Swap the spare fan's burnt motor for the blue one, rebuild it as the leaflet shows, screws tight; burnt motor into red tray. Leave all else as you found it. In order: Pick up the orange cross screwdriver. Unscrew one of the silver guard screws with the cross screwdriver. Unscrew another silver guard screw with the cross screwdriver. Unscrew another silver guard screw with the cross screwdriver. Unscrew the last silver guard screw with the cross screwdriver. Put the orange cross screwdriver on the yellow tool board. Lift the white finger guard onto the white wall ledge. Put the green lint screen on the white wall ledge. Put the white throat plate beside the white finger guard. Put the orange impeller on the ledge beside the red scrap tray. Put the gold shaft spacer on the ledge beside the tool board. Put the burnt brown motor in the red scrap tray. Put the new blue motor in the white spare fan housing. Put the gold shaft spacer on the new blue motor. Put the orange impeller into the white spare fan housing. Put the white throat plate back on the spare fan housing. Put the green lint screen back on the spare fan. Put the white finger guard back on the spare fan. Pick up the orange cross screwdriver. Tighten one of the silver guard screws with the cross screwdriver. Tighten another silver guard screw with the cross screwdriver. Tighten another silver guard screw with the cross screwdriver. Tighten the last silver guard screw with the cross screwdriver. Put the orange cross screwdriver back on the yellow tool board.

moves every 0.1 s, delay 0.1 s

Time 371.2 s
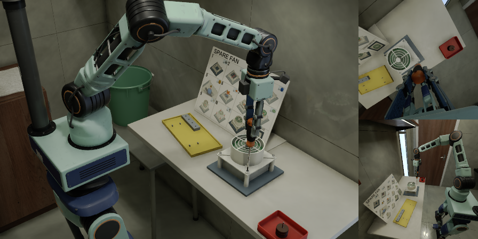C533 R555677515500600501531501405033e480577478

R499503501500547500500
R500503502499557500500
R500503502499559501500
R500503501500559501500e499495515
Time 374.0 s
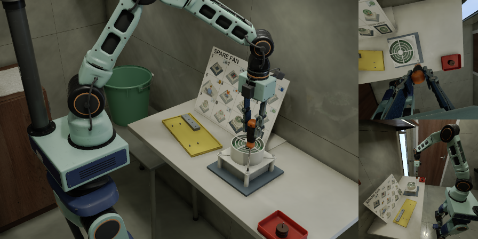C533 R556678515500600501559500419033e477569519

R500495500500503500500
R500495500500474501500
R501497500500452500500e500499487
R501500499500444500500
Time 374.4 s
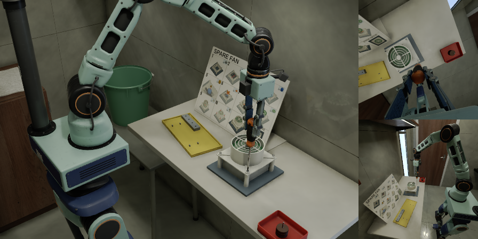C533 R555677515500600500551500414033e476568520

R501500499500442500500
R501499501500442500500
R501499501500442500500
R501500500500442500500
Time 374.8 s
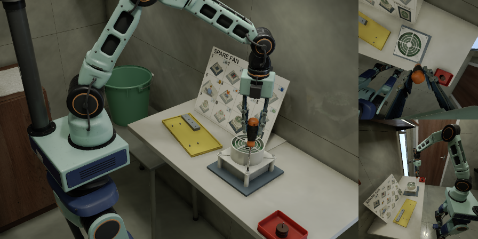C533 R556677515500600500599500484033e476568514

R501500500500442500500
R500500501500442500500e501501486
R500500501500442500500
R500500500500442500500
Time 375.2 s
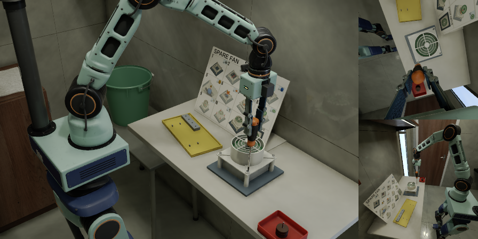C533 R556677516500600501575499567033e477568509

R500500501500443501500
R499500501500442501500
R499500501500442500500
R499500501500441500500
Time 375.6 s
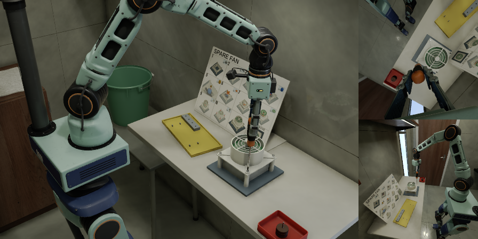C533 R556677516499600501496499600033e477569505

R499500501500441500500e501502486
R499500500500442500500
R499500499500443500500
R499500500500443500500
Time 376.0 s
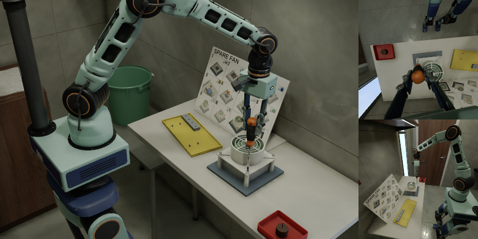C533 R556676516499600501419499559033e478570499

R499500500500442500500
R499500499500442500500e502504484
R499500499500442500500
R499500499500442500500
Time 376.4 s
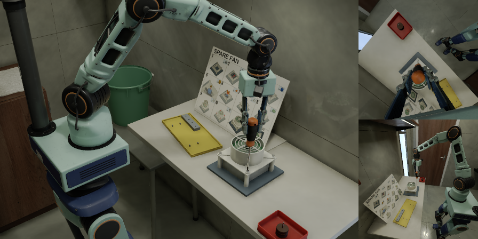C533 R555676516500600500403500475033e478571493

R500500500500442500500
R501499499500442500500
R500500499500442500500e503508481
R500500499500442500500
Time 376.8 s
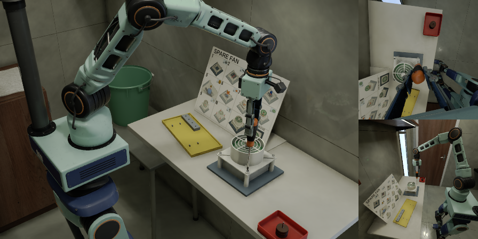C533 R555676516500600500458500409033e479573487

R500500499500447500500e504512478
R501500500500466500500
hold
R500499500
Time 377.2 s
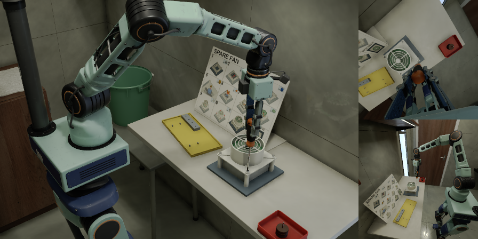C533 R555676515500600500529500404033e480577479

R499499500500500500500
hold
R500501500
R500504500
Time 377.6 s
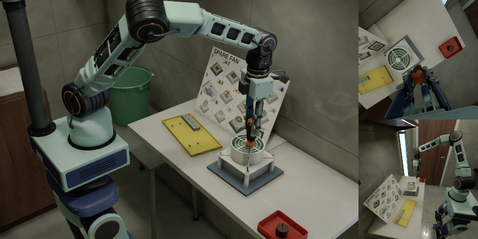C533 R555676515500600501531500405033e480577478

R500507500500504500500
R500505500500524500500
R499503500500547500500
R499503501500558501500
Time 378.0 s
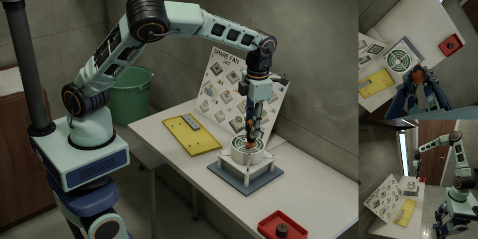C533 R555678515501600501516501401033e480577480

R500503502500559501500
R500503502499558501500
R500503501500559501500
R500503501500559500500e500496513
